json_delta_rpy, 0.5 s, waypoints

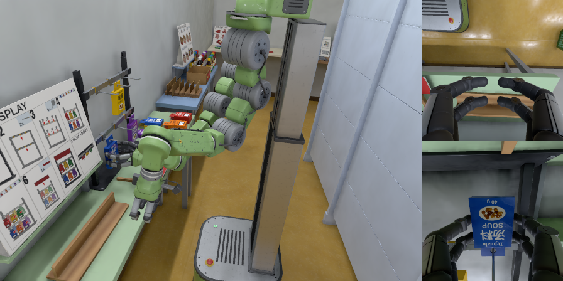R 563 181 119, 100 0 0, 0 100 -1, 65, tips 18 -41 146, 18 41 146, -18 41 146, -18 -41 146. L 322 482 112, 17 0 -99, 0 100 0, 15, tips 18 15 130, 18 -15 131, -18 -15 131, -18 16 131. Base. Camera 75 1075 698, 9 -88 -47, -99 -14 6

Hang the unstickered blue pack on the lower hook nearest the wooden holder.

{"right": {"position": {"x": -0.3, "y": 0.0, "z": -0.6}, "rotation": {"roll": 0.0, "pitch": 0.1, "yaw": 0.0}, "grip": 0.65, "thumb": {"thumb_x": 0.2, "thumb_y": -8.6, "thumb_z": 0.1}, "index": {"index_x": 0.0, "index_y": 8.4, "index_z": 0.1}, "middle": {"middle_x": 0.0, "middle_y": 8.6, "middle_z": 0.1}, "ring": {"ring_x": 0.0, "ring_y": -8.6, "ring_z": 0.3}}, "left": {"position": {"x": 0.1, "y": 0.2, "z": 0.0}, "grip": 0.11, "thumb": {"thumb_x": 0.0, "thumb_y": -0.1, "thumb_z": 0.0}, "index": {"index_x": 0.0, "index_y": -0.1, "index_z": -0.1}, "middle": {"middle_x": 0.0, "middle_y": -0.1, "middle_z": -0.1}, "ring": {"ring_x": 0.0, "ring_y": -0.4, "ring_z": -0.1}}}
